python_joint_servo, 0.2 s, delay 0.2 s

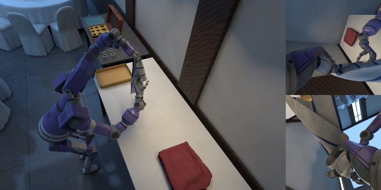R joints 74 14 -16 88 116 -44 -172, 651 -19 367, 75 39 53, -46 89 0, 54, tips 15 12 124, 21 81 125, 4 81 125, -12 81 121. L joints 158 17 -71 51 105 -77 -57, 598 22 580, 71 -1 -71, -2 100 -3, 0, tips 15 -40 125, 21 -52 126, 7 -51 126, -13 -47 122. Torso joints 381. Base. Camera 198 -1021 1416, 27 61 -75, 93 -37 4
right.servo_j([1.297, 0.245, -0.284, 1.540, 2.017, -0.762, -3.010])
right.gripper.move(0.054)
right.move_thumb(0.015, 0.012, 0.124)
right.move_index(0.021, 0.081, 0.125)
right.move_middle(0.004, 0.081, 0.125)
right.move_ring(-0.012, 0.081, 0.121)
left.servo_j([2.755, 0.291, -1.240, 0.890, 1.833, -1.352, -0.993])
left.gripper.move(0.000)
left.move_thumb(0.015, -0.040, 0.125)
left.move_index(0.021, -0.052, 0.126)
left.move_middle(0.007, -0.051, 0.126)
left.move_ring(-0.013, -0.047, 0.122)
torso.move(0.381)
base.move(0.000, 0.000, 0.000)

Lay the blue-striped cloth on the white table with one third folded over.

right.servo_j([1.307, 0.300, -0.322, 1.595, 1.971, -0.712, -2.878])
right.gripper.move(0.041)
right.move_thumb(0.015, 0.019, 0.124)
right.move_index(0.021, 0.074, 0.125)
right.move_middle(0.004, 0.074, 0.125)
right.move_ring(-0.012, 0.074, 0.121)
left.move_thumb(0.021, -0.084, 0.099)
left.move_index(0.019, -0.026, 0.112)
left.move_middle(0.005, -0.037, 0.118)
